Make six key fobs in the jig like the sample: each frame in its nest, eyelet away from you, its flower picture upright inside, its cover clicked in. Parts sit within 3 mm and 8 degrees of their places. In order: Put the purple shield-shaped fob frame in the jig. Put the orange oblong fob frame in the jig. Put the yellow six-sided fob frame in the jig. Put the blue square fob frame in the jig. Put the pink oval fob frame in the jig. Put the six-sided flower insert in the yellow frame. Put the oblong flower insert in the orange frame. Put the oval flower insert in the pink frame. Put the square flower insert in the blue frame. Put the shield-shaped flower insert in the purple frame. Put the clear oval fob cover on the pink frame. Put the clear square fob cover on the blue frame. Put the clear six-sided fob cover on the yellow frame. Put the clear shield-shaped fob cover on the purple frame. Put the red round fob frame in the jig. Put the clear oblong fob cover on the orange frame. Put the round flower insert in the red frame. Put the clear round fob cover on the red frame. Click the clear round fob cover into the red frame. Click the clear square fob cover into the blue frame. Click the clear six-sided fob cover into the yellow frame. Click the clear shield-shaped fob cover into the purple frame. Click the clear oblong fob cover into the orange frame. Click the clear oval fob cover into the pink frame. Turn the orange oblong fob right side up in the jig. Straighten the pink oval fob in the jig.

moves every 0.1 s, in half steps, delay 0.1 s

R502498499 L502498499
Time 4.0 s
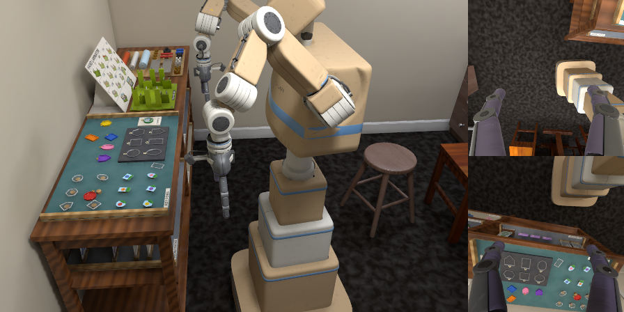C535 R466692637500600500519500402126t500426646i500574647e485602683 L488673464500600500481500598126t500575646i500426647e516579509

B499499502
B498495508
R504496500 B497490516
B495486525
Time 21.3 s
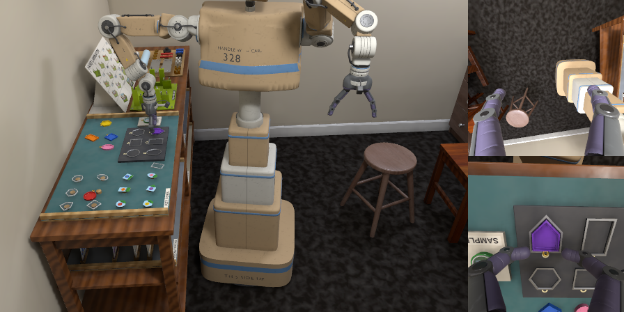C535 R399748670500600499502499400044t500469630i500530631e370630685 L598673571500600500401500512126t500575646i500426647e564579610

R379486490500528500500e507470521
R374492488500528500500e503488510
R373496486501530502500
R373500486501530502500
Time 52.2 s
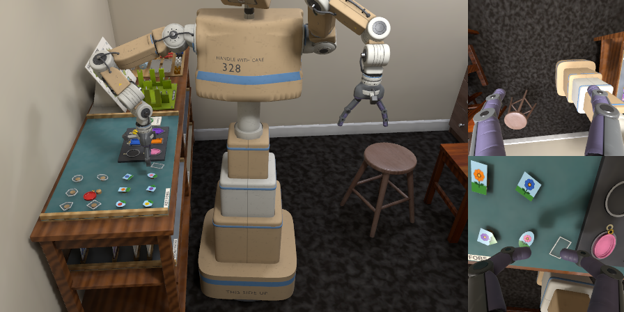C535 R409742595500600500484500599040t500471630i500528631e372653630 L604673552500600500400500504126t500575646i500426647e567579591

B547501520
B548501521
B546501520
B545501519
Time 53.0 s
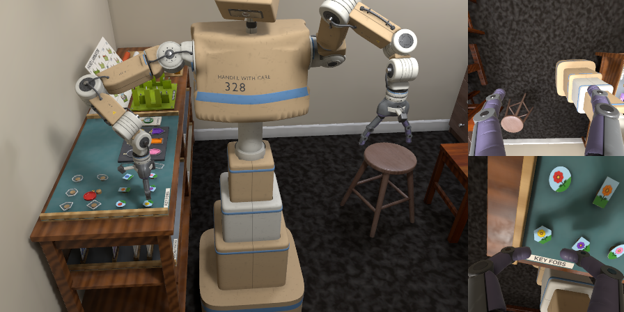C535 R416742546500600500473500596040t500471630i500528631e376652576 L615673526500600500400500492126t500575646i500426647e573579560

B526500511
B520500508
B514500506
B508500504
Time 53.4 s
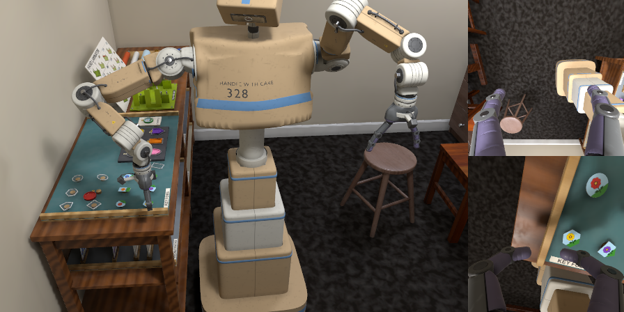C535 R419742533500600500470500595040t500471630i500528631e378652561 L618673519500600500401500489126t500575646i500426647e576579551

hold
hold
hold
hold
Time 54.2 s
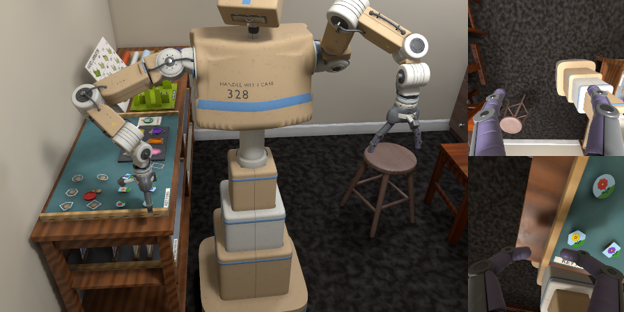C535 R419742531500600500470500595042t500470631i500528631e378652557 L619673518500600500401500489126t500575646i500426647e576579549

Rt500461515i500539515
Ri500535508
Rt500477500i500522501
Rt500490498
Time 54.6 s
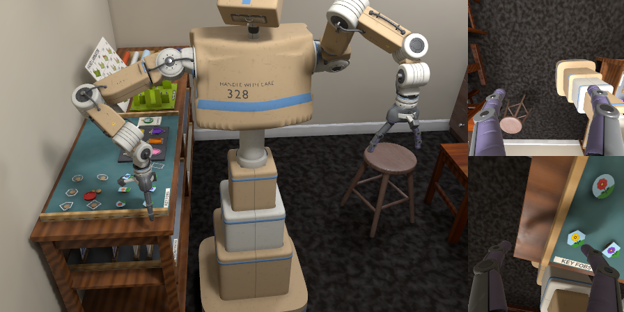C535 R419742531500600500470500595120t500432648i500569648e378652558 L619673518500600500401500489126t500575646i500426647e576579549

hold
hold
R500494504500502500500t500511500i500489500
R501492506500506500500t500513500i500488500
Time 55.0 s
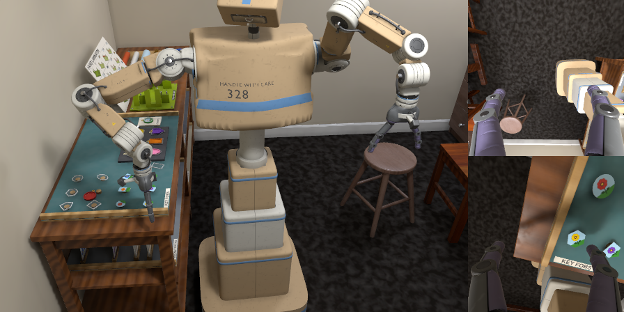C535 R419742531500600500470500595126t500425646i500574647e378652558 L619673518500600500401500489126t500575646i500426647e576579549

R501494506500508500500t500512500i500489500
R499496507500510500500t500508499i500490499
R498498510500514500500t500506500i500489500
R499498512500518500500t500505500i500489500
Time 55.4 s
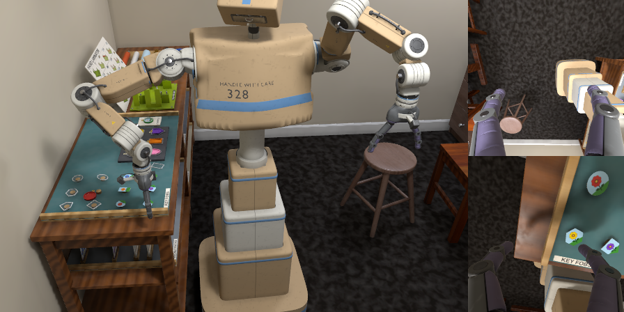C535 R419742532500600500476500597101t500441646i500558647e378652558 L619673518500600500401500489126t500575646i500426647e576579549

R499498512500520500500t500506500i500489500
R498500513500520500500t500507500i500489500
R496500514498524501500t500507500i500489500
R497502515498526501500t500508500i500488500
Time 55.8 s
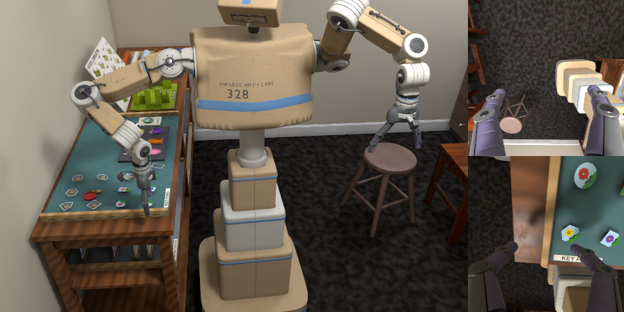C535 R418742535500600500491500600080t500448646i500545647e377651560 L619673518500600500401500489126t500575646i500426647e576579549

R498502517500528500500t500508500i500488500
R496502518500530500500t500508500i500489500
R496502518500532500500t500508500i500495500
R496504518500532500500t500509500i500496500
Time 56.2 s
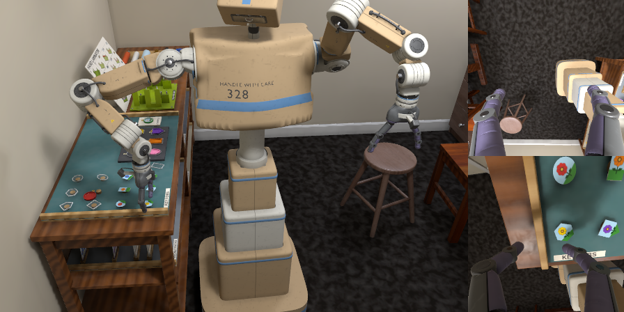C535 R417743538500600500513500599058t500458646i500533647e376650562 L619673518500600500401500489126t500575646i500426647e576579549

R498504517500532500500t500504500
R498504517500530500500t500503499i500492498
R497504515500530500500t500504500i500499500
R497504515500528500500t500505500
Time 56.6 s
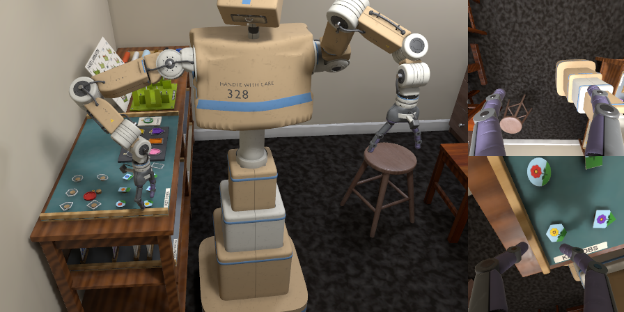C535 R416745541500600500535500594047t500464646i500528646e375649563 L619673518500600500401500489126t500575646i500426647e576579549

R497502515500524500500
R499502514500524500500t500501500i500498500
R498502513500522500500t500502500i500501500
R498502513500518500500t500501500
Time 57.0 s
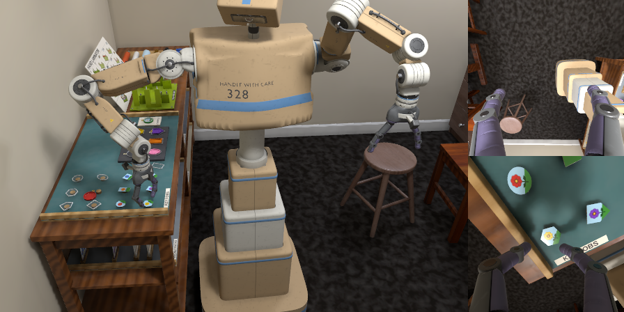C535 R415746544500600500552500585044t500468646i500529647e375647565 L619673518500600500401500489126t500575646i500426647e576579549

R498502510500516500500
R500502509500514500500
R500502509498512501500
R499502507498512501500
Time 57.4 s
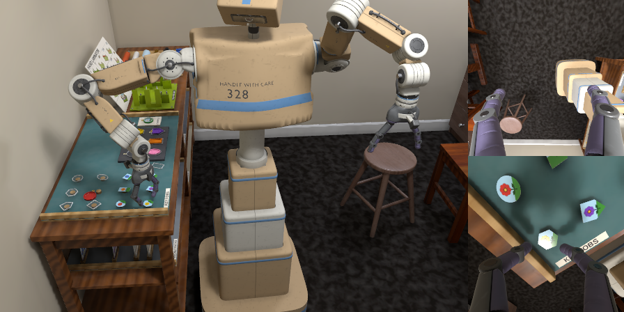C535 R415747545500600500562500579044t500469646i500530647e374647566 L619673518500600500401500489126t500575646i500426647e576579549

R498504505500508500500
R500504504500506500500
hold
hold
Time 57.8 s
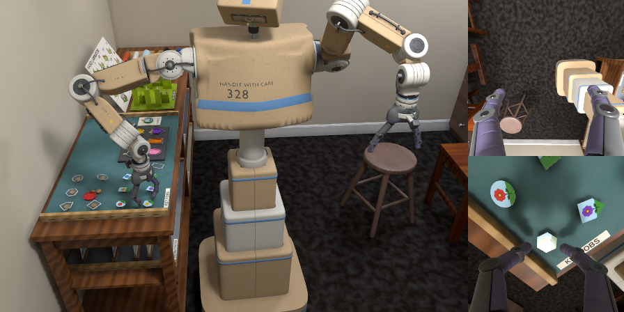C535 R414748546500600500566500575044t500469646i500530647e374647566 L619673518500600500401500489126t500575646i500426647e576579549

hold
R502512504
R501524506500498500500
R500520504
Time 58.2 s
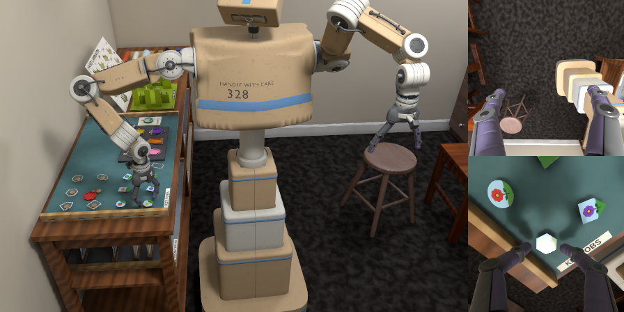C535 R414750546500600500566500575044t500469646i500530647e374648566 L619673518500600500401500489126t500575646i500426647e576579549

R501510502500500500500
R502502504
hold
hold
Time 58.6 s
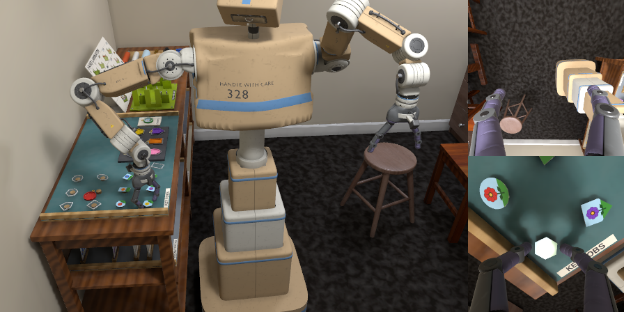C535 R414753547500600500566500575044t500469646i500530647e375650566 L619673518500600500401500489126t500575646i500426647e576579549

hold
Rt500505500i500495500
hold
Rt500505500i500495500
Rt500505500i500495500
Rt500505500i500495500
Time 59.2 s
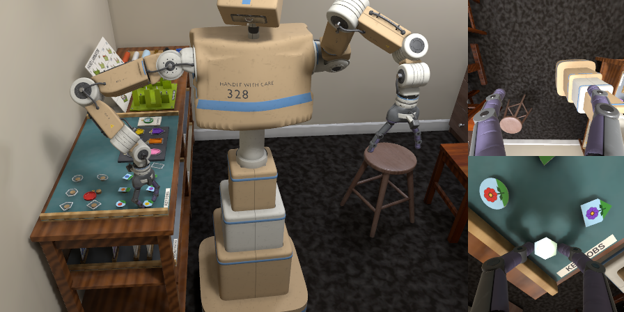C535 R414753547500600500566500575034t500474646i500525647e375650566 L619673518500600500401500489126t500575646i500426647e576579549

Rt500501500i500499500
Ri500498499
hold
R500490504
R498478513500502500500
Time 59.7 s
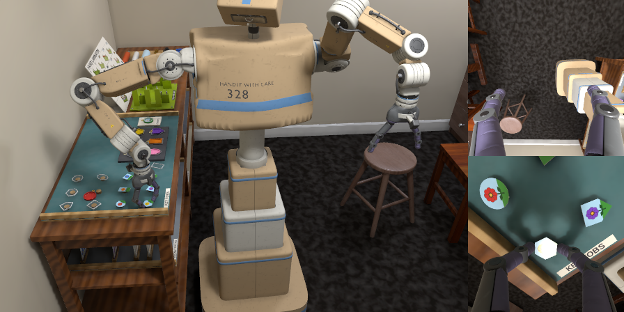C535 R414753547500600500566500575033t500475646i500524647e375650566 L619673518500600500401500489126t500575646i500426647e576579549

R495470532500506500500i500499500
R486468559500510500500
R480474586500514500500
R476478608500518500500
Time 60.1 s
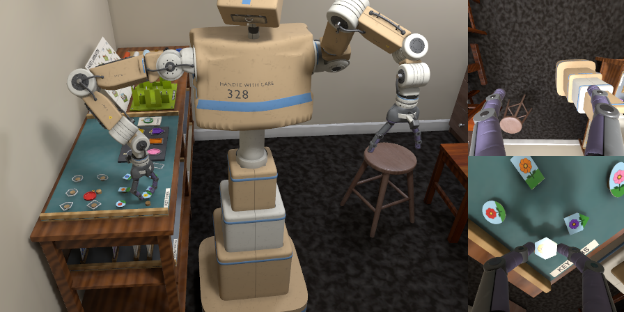C535 R412747555500600500570500571033t500475646i500524647e373643569 L619673518500600500401500489126t500575646i500426647e576579549

R473482619499522498500
R470484622499524498500t500502499
R467488622499524498500
R466490620498522501500i500498500
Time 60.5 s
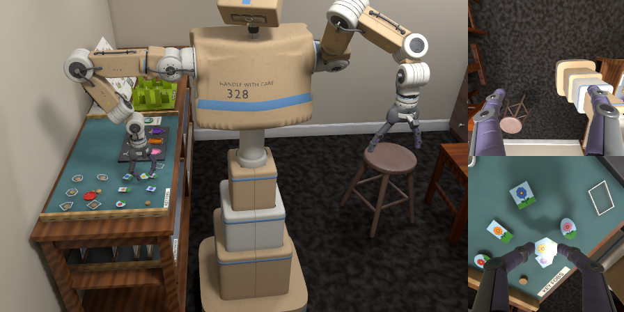C535 R406744580500600501580499560033t500475646i500524647e371628575 L619673518500600500401500489126t500575646i500426647e576579549

R465490625498524501500t500501500
R467490624498524501500
R467492622498522501500
R469494621498522501500i500498499
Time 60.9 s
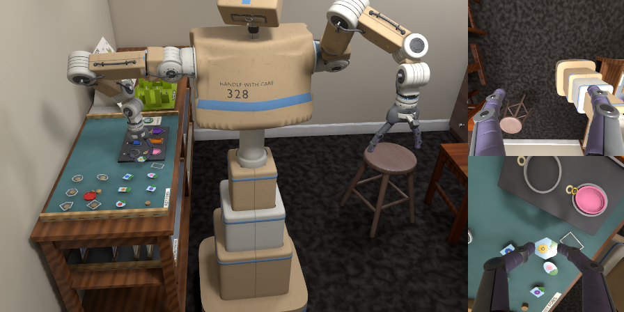C535 R398743607501600501589499545033t500475646i500524647e371632578 L619673518500600500401500489126t500575646i500426647e577579549

R469494621498522501500
R470496622498524501500
R470498622498524501500e517552579
R469498625499524503500
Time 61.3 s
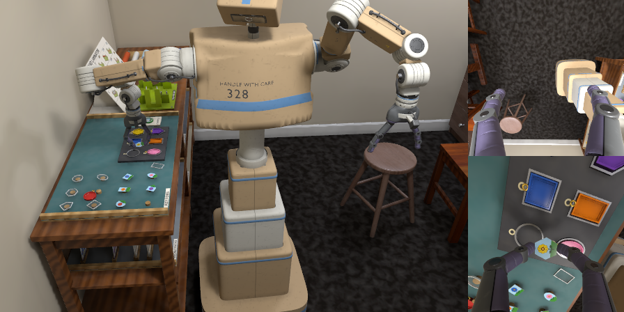C535 R392742633502600500595498530032t500475646i500524647e372647588 L619673518500600500401500489126t500575646i500426647e577579549

R471500620500522504500
R472504610501520502500
R474504600501518502500
R480506581500516504500
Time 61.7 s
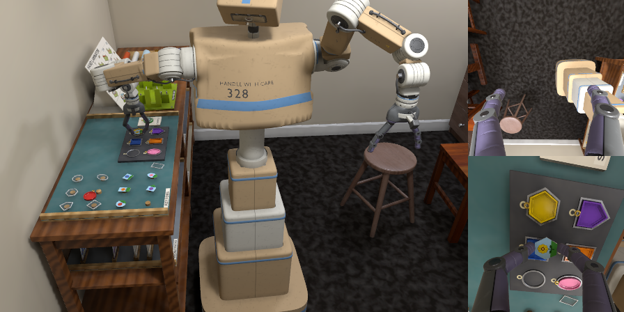C535 R385742658502600500599498515032t500475646i500524647e378654607 L619673518500600500401500489126t500575646i500426647e577579549

R484512563500512504500
R488518538501508502500
R493516522
R498506508502502504500
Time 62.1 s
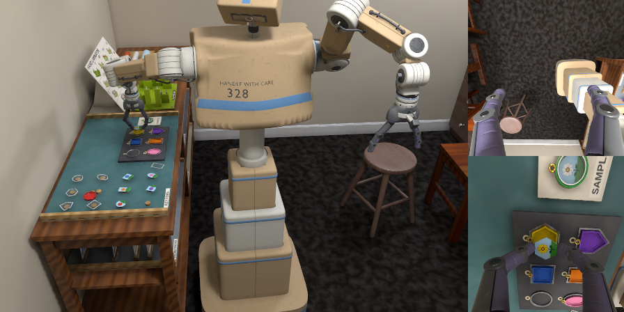C535 R382745670501600500600499507032t500475646i500524647e386656621 L619673519500600500401500489126t500575646i500426647e577579549

R498500501
hold
hold
hold
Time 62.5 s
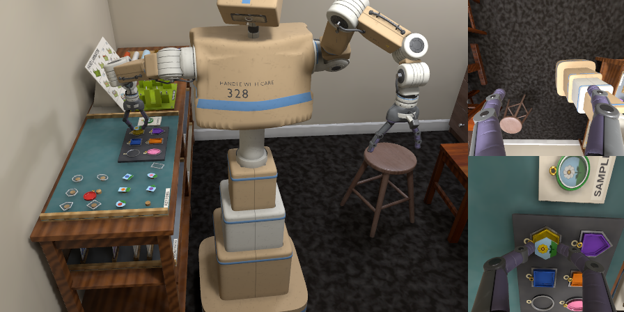C535 R382746670500600501600500506032t500475646i500524647e387656622 L619673518500600500401500489126t500575646i500426647e577579549

hold
R503498501
hold
hold
R502498499
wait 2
R501502502
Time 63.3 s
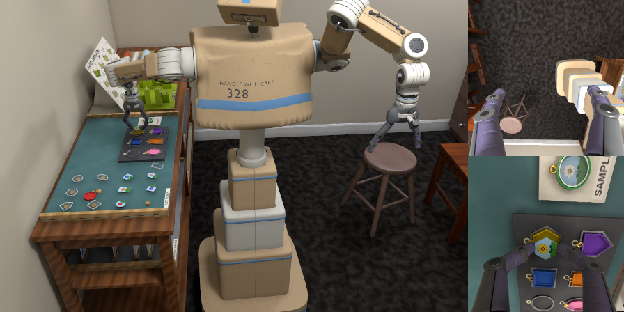C535 R382746670500600501600500506032t500475646i500524647e386656622 L619673518500600500401500489126t500575646i500426647e577579549

R501508502497498499500
R503508501
R504504503
hold
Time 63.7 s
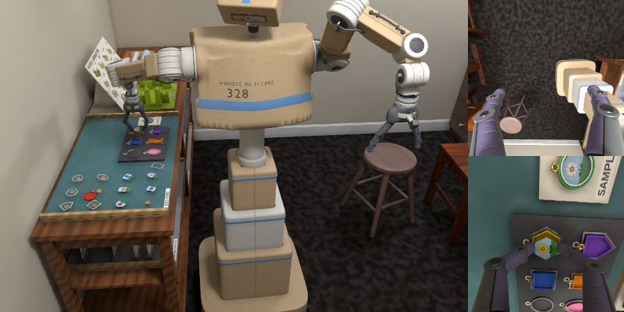C535 R382748670500600500600500507032t500475646i500524647e388657623 L619673518500600500401500489126t500575646i500426647e577579549

hold
hold
hold
Rt500501500i500499500
Rt500499500i500499500
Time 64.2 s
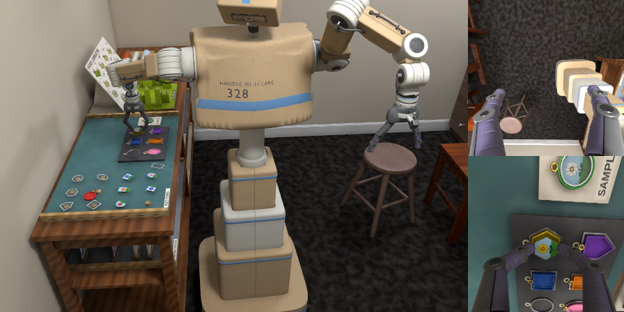C535 R382748670500600500600500507032t500475646i500524647e388657623 L619673518500600500401500489126t500575646i500426647e577579549

Rt500498500i500502500
Rt500496500i500504500
hold
hold
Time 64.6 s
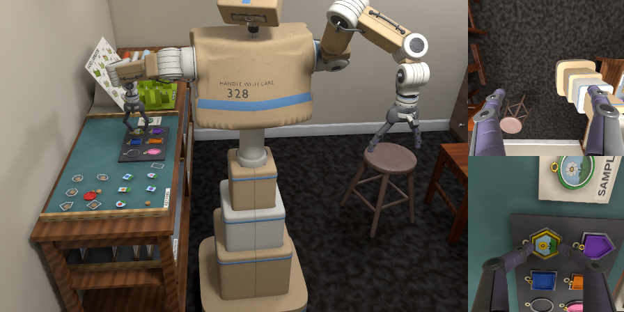C535 R382748670500600500600500507037t500472646i500526647e388657623 L619673518500600500401500489126t500575646i500426647e577579549

hold
hold
R503490496500502500500
R502476487500506500500
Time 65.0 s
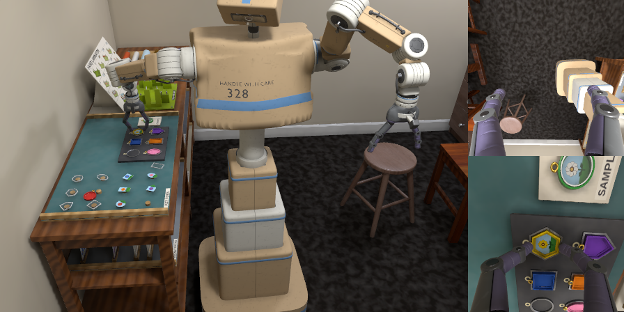C535 R382748670500600500600500507040t500471646i500528647e388657623 L619673518500600500401500489126t500575646i500426647e577579549

R503468467500516500500
R504470439500530500500
R507478410500542500500
R508484387500552500500
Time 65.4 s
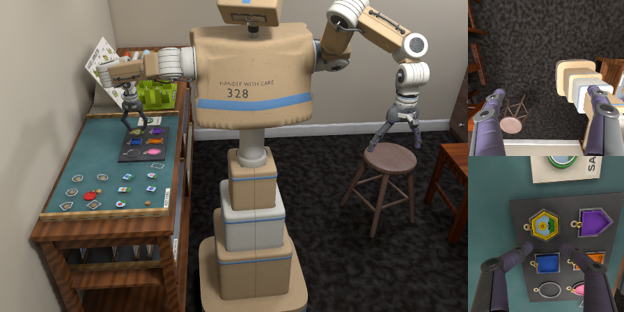C535 R382742660500600500600500491041t500471646i500528647e382654615 L619673519500600500401500489126t500575646i500426647e577579549

R508490375499560498500
R510494370499562498500
R511496367499564498500
R510498370499564498500
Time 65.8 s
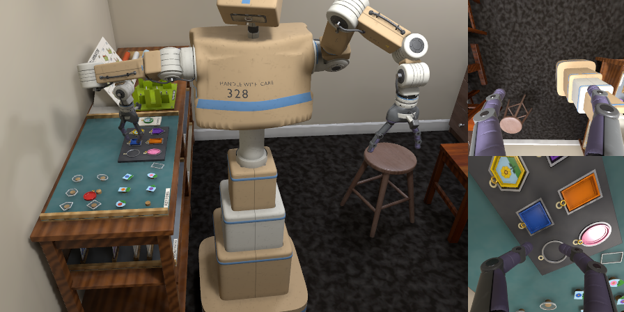C535 R384741634499600501587501450041t500471646i500528647e372645593 L619673518500600500401500489126t500575646i500426647e577579549

R509500368499564498500
R508502371499562498500
R507504369499562498500
R510504370499564498500
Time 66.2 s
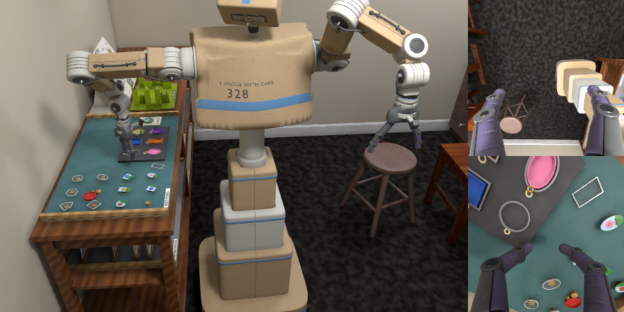C535 R386742605500600500554500416041t500471646i500528647e371631576 L619673518500600500401500489126t500575646i500426647e577579549

R509506377500560500500
R508508383502558499500
R504510398502552499500
R503512412500544500500
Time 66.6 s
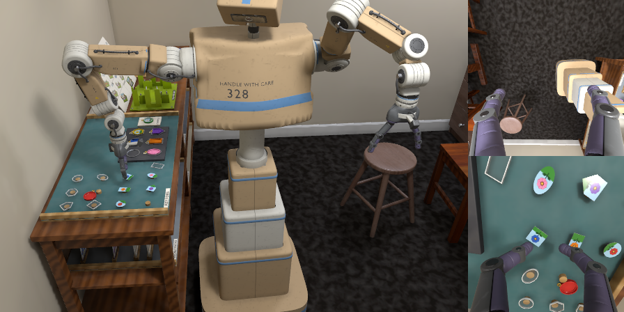C535 R387744579500600500514500401041t500471646i500528647e373620568 L619673518500600500401500489126t500575646i500426647e577579549

R504516439500532500500
R504520464500520500500
R504518482500510500500
R503508496500504500500
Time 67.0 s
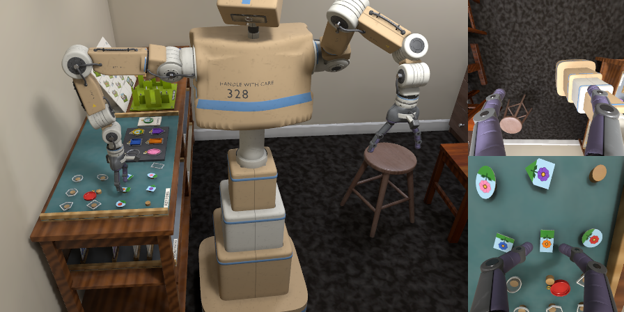C535 R388748567500600500493500400041t500471646i500528647e373622569 L619673518500600500401500489126t500575646i500426647e577579549

hold
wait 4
R502496504
hold
hold
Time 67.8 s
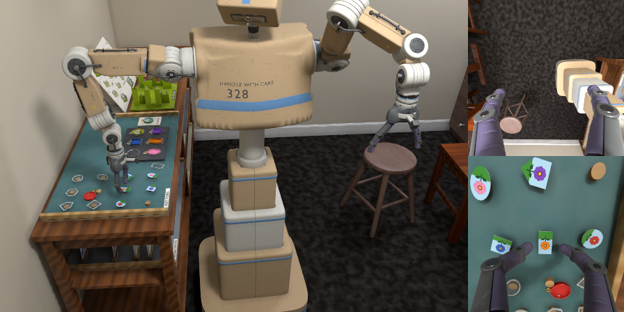C535 R388749566500600500492500400041t500471646i500528647e372624569 L619673518500600500401500489126t500575646i500426647e577579549

R502498504
hold
R502500504t500501500i500499500
R504510503i500498500
R504520503t500504500i500496500
R501518502t500502500i500498500
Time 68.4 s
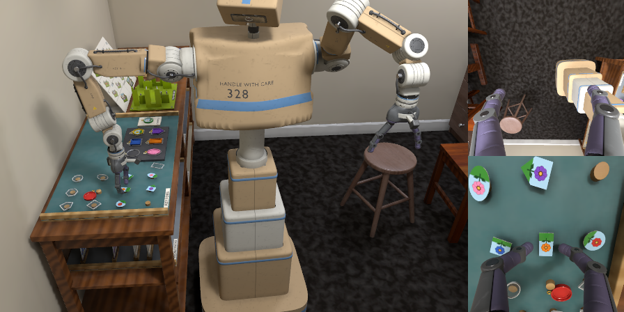C535 R388751567500600500492501400039t500472646i500527647e372625569 L619673518500600500401500489126t500575646i500426647e577579549

R501510502t500502500i500498500
Rt500501500
R504498503498500501500
hold
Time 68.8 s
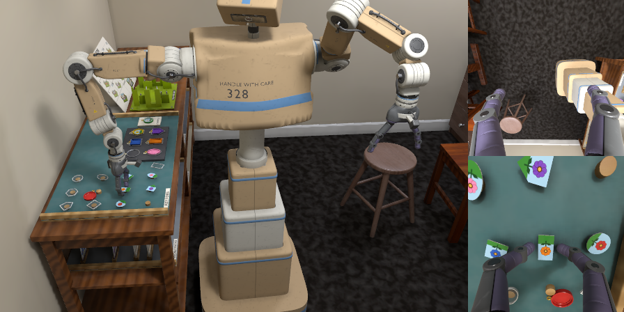C535 R388753566500600500492500400034t500474646i500525647e372628570 L619673518500600500401500489126t500575646i500426647e577579549

hold
Rt500505500i500495500
hold
Rt500505500i500495500
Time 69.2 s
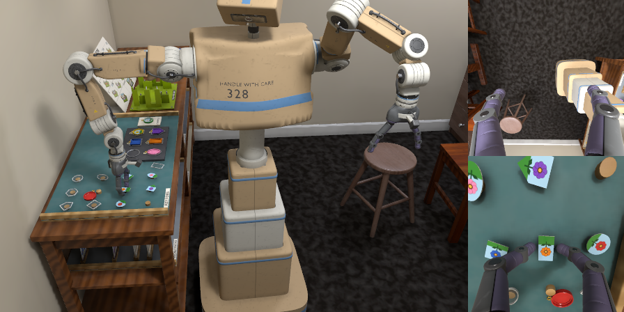C535 R388753567500600500492500400030t500477646i500524647e372628570 L619673518500600500401500489126t500575646i500426647e577579549

Rt500505500i500495500
Rt500505500i500495500
Rt500505500i500495500
Rt500501499i500498499
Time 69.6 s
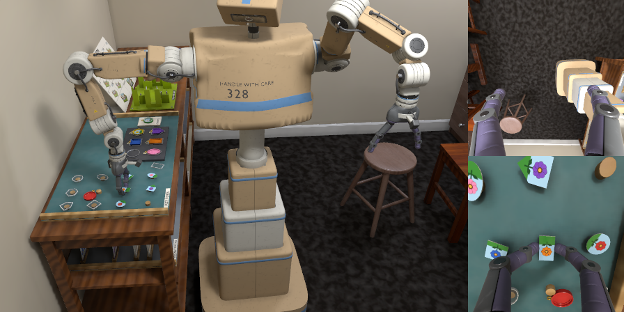C535 R388753567500600500492500400021t500482646i500520647e372628570 L619673518500600500401500489126t500575646i500426647e577579549

Rt500500499
R502496504
R502482508
R505470518500498500500
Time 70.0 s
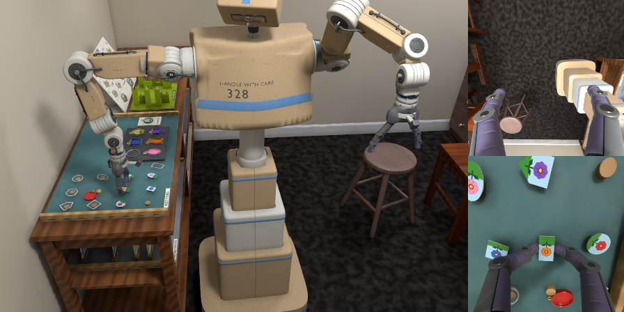C535 R388752567500600500492500400022t500481646i500520647e372628570 L619673518500600500401500489126t500575646i500426647e577579549

R509466543
R516468568500496500500
R520474593500496500500
R524478612500496500500
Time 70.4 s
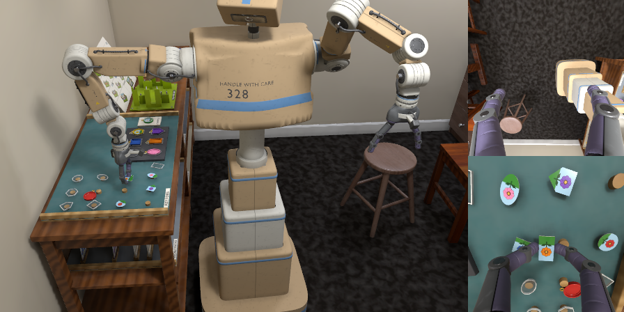C535 R390746577500600500495500400022t500481646i500519646e373623569 L619673518500600500401500489126t500575646i500426647e577579549

R527482624500494500500
R527486626498494501500
R527490624498494501500
R527492626498494501500
